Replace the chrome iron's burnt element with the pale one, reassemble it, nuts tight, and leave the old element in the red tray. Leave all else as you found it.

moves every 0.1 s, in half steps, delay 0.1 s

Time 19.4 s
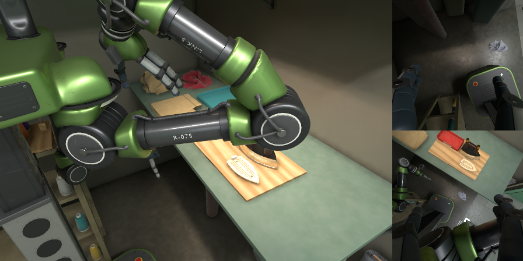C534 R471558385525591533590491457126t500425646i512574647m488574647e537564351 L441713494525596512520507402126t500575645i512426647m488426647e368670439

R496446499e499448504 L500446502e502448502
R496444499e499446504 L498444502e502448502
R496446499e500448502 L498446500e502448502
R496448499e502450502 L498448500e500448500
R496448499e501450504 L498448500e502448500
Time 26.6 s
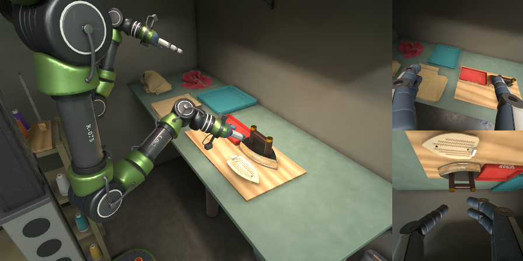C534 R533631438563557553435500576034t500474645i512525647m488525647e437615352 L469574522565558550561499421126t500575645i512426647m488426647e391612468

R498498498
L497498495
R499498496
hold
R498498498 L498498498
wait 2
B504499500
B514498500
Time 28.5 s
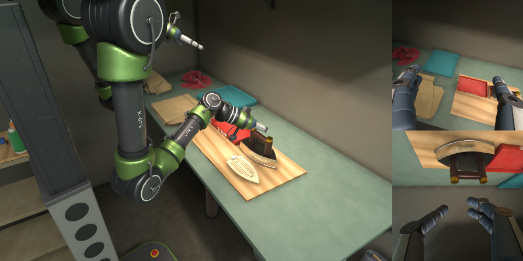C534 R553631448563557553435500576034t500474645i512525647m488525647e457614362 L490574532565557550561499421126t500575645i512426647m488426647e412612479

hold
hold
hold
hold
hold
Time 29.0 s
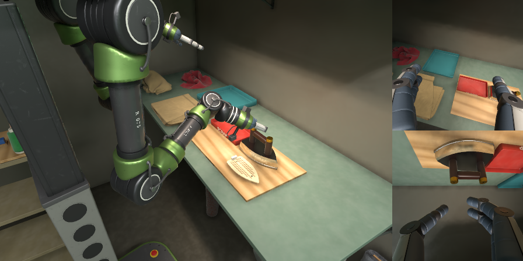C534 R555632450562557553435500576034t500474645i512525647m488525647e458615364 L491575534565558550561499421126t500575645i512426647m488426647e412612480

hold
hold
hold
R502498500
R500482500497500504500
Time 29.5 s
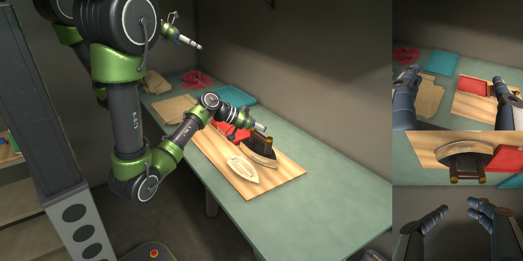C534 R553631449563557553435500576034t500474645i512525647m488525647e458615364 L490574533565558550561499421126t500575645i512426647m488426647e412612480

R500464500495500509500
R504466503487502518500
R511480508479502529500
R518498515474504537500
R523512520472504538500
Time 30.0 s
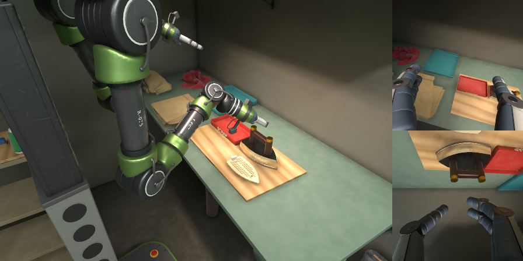C534 R554627449557566549436499577034t500474645i512525647m488525647e462615370 L490574533565558550561499421126t500575645i512426647m488426647e412612480

R525520520470504540500
R525526520470504540500
R525528520470504538500
R527532520472504538500
R529534522470504538500
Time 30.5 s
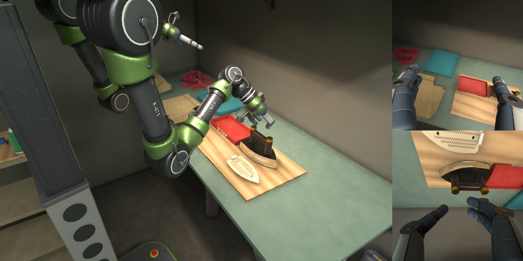C534 R559632454536588530439498579034t500474645i512525647m488525647e477613388 L490574533565558550561499421126t500575645i512426647m488426647e412612480

R531536523470506538500
R533538525470506538500
R533538525470506536500
R527532520475504531500
R520524515480502523500
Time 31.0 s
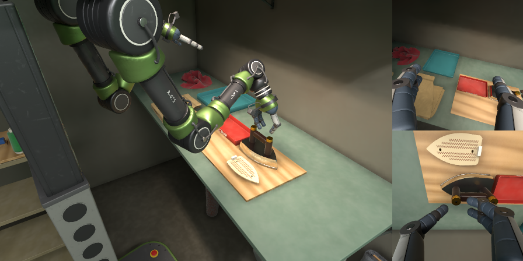C534 R566640459511599509442499582034t500474645i512525647m488525647e493605405 L490574533565558550561499421126t500575645i512426647m488426647e412612480

R511514508
hold
R500500498500500502500
hold
hold
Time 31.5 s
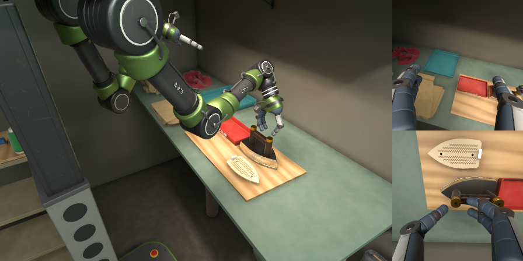C534 R568644461500600500443500582034t500474645i512525647m488525647e500600412 L490574533565558550561499421126t500575645i512426647m488426647e412612479

hold
R507514497
R513528496500502500500
R515540496
R510544498
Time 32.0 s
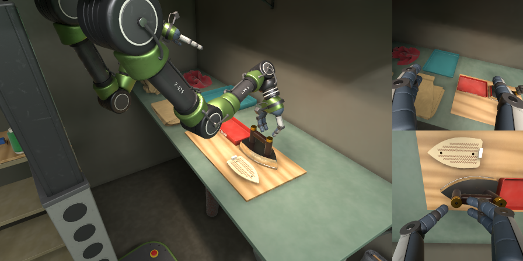C534 R569646460500600500443500582034t500474645i512525647m488525647e501599412 L490574533565558550561499421126t500575645i512426647m488426647e412612479

R505538497
R500530498t500504500i500496500m500496500
Rt500511500i500488500m500488500
R498508498t500511500i500488500m500488500
Rt500502499i500498499m500498499
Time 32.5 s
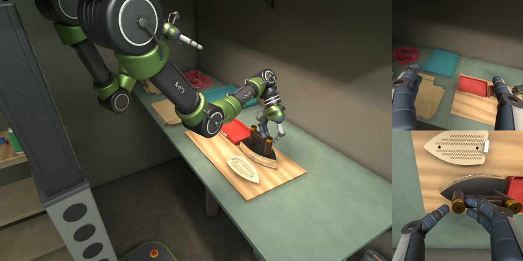C534 R571653460500600500444500583027t500478645i512521647m488521647e501599412 L490574533565558550561499421126t500575645i512426647m488426647e412612479

Rt500510496i500493497m500493497
Rt500520491i500486494m500486494
Rt500525487i500480492m500481492
Rt500523488
Rt500523488i500480491m500481492 L496498497
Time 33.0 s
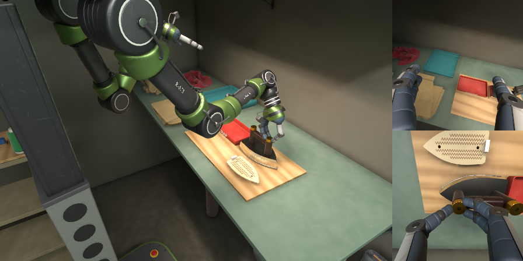C534 R571654460500600500444500583015t500485644i512517646m488516646e501599412 L490574533565558550561499421126t500575645i512426647m488426647e412612479

hold
Rt500522489i500479491
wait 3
R498496498500484498500
R498496498500470498500
R498496498500458500500
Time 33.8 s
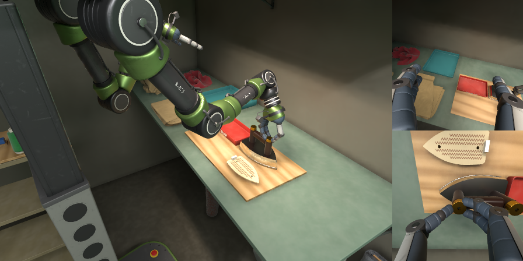C534 R571654460500600500442500582015t500485644i512517646m488516646e501599412 L490574533565558550561499421126t500575645i512426647m488426647e412612479

R500496500498448500500
R498498500500422500500
R498498500500392500500
R498496500500372500500
R498496500500370498500
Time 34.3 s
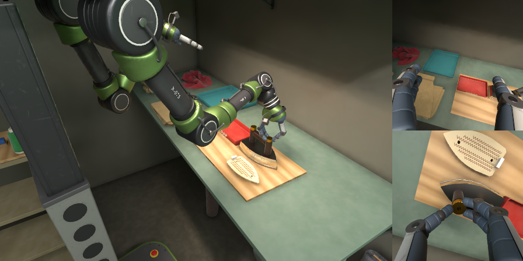C534 R571654461499600500411499546014t500485644i512516646m488515646e496604406 L490574533565558550561499421126t500575645i512426647m488426647e412612479

R500496498501406496500
hold
hold
hold
Rt500520490i500481492m500483493
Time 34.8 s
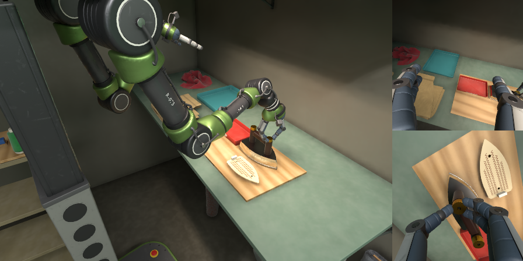C534 R571654461500600500401500488014t500485644i512516646m488515646e491608399 L490574533565558550561499421126t500575645i512426647m488426647e412612479

Rt500521490i500480492m500482493
R498496498500476500500t500519492i500483494m500484494
R498498498500436500500t500516494i500485495m500486495
R498498498500422500500t500508497i500492498m500493498
R498498498502442498500t500501500i500500499m500499500
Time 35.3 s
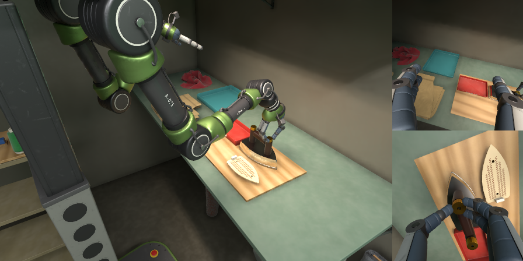C534 R571654461500600499405499467015t500484644i512517646m488516646e491608398 L490574533565558550561499421126t500575645i512426647m488426647e412612479

R501498496502496500500t500499500i500501500m500501500
R501498496502560500500t500498499i500502499m500502499
R501500496500608500500t500498499i500502500m500502499
R499500496500632500500
R500498498500640498500
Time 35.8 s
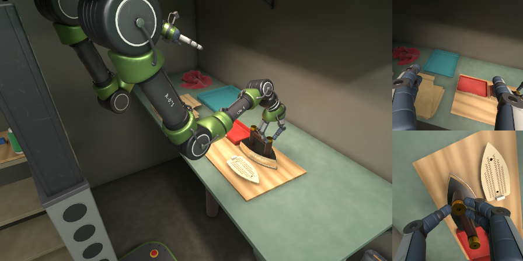C534 R571654461499600500401499490021t500481644i512519646m488519646e491608398 L490574533565558550561499421126t500575645i512426647m488426647e412612479

R498496498498642498500
R498496498498642498500t500501502i500496501m500497501
R498496498498640498500
R499496496498616498500t500502501i500496500m500497501
R501496496498572500500t500501500m500499500
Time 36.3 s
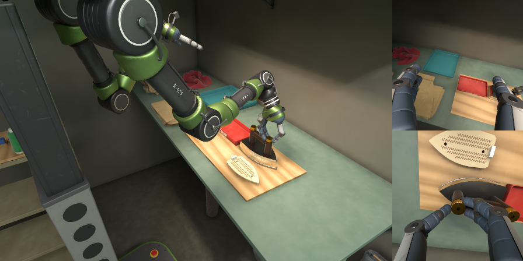C534 R571654461500600501439500580020t500481646i512518647m488518647e499601410 L490574533565558550561499421126t500575645i512426647m488426647e412612479

R501498496500508500500t500506498i500495498m500496499
R500498498500442500500t500510496i500492497m500492497
R500498498500394500500t500511495i500490496m500491496
R500498500500368500500t500512496i500488496m500490497
R500498500500360500500t500507498i500491497m500494498
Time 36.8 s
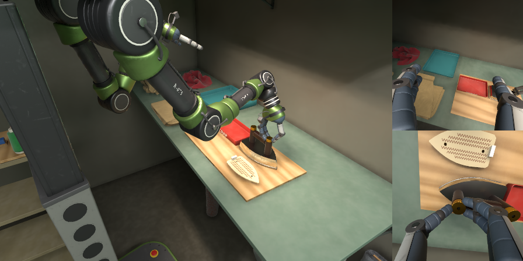C534 R571654461500600500426500567016t500483644i512517647m488516646e500601410 L490574533565558550561499421126t500575645i512426647m488426647e412612479

R500498500500358500500t500508497i500490497m500493498
R500498500500358498500t500510496m500492497
R500498500502358498500t500512496i500489496m500491497
R500496498503384496500t500506498i500494498m500496499
R500496498503428496500t500499500i500500499m500501500
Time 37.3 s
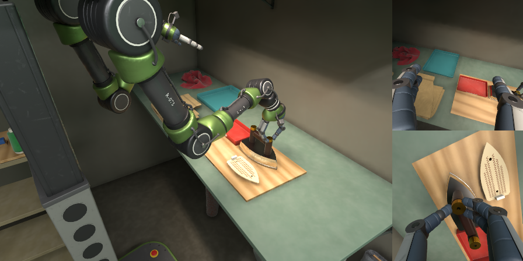C534 R571654461499600499404498471016t500483645i512516647m488516646e492608399 L490574533565558550561499421126t500575645i512426647m488426647e412612479

R500498498502492498500t500498500i500502500m500502500
R501498496502558500500t500497500i500502500m500502500
R499498496502606500500t500496500i500503500m500503500
R499498496502630500500t500497500
R500498498500638498500i500503500
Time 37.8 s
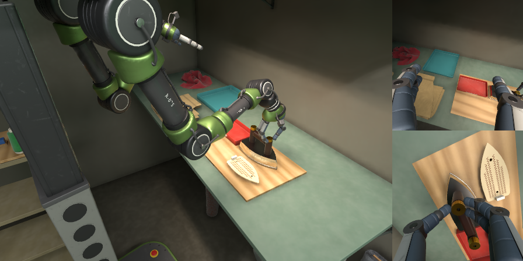C534 R571654460499600500401499490024t500479645i512520647m488520647e491608398 L490574533565558550561499421126t500575645i512426647m488426647e412612480

R500498498500642498500m500501500
R500498498498642498500t500503501i500495500m500495500
R498496498498642498500
R498496498498616498500t500504501m500495500
R499496496498572500500t500501500i500499500m500499500
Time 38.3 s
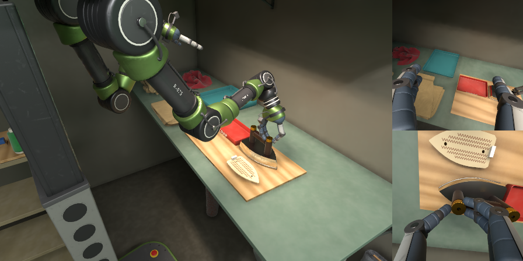C534 R571654460500600501440499580021t500480646i512518647m488518647e499601410 L490574533565558550561499421126t500575645i512426647m488426647e412612479

Rt500505498i500496498m500496498
Rt500509496i500492497m500492497
R500498498500502500500t500512495i500490496m500489496
Rt500510496
Rt500509497i500491497m500491497
R500496498500492500500t500508497
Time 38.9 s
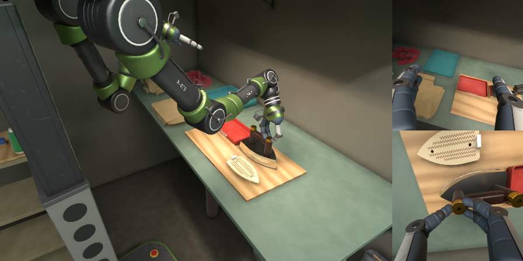C534 R571654460500600500458500591016t500483644i512517646m488517646e503597414 L490574533565558550561499421126t500575645i512426647m488426647e412612479

R500496498500454500500t500509497m500491497
R500496500500410500500t500510496i500490496m500490496
R500496500500378500500
R500496500500364498500t500507498i500493498m500493498
R500496500500360498500
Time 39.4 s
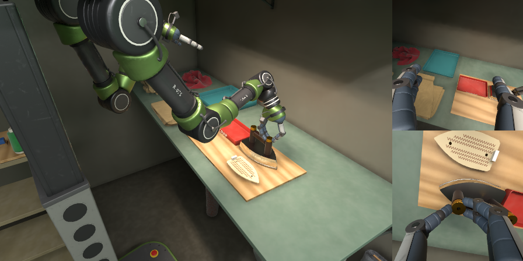C534 R571654461499600500419499559016t500483645i512516646m488516646e499601409 L490574533565558550561499421126t500575645i512426647m488426647e412612479

R500496500500360498500
R498496500500360498500
R500496498502366498500t500506498i500495498m500495498
R500496498503404496500t500502499i500498499m500498499
R500496498503456496500t500499500i500501500m500501500
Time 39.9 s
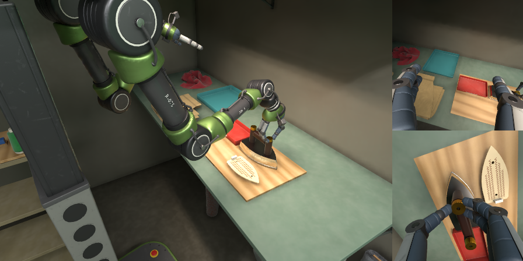C534 R571654461499600499407499464017t500482645i512517647m488516647e491608398 L490574533565558550561499421126t500575645i512426647m488426647e412612479

R500498498500528498500t500498500i500502500m500502500
R501498496500584500500t500496500i500503500m500503500
R499498496500622500500i500503500m500503500
R499498496500636500500
R500496498500642498500i500502500m500502500
